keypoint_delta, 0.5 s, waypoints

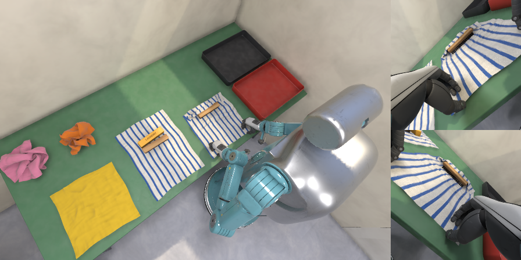R 439 1124 501, -1 100 0, -62 0 78, 21, tips 15 29 124, 21 64 126, 4 64 125. L 260 1124 365, 1 100 0, 62 0 -79, 22, tips 15 -28 124, 21 -65 125, 4 -65 125. Base. Camera 1939, 12 91 39, 99 -13 0

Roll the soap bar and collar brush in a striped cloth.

R497502505489500513511500486t500509500i500489500m500490500 L496502505491500511509500487t501492499i500508500m500509500 B500500500
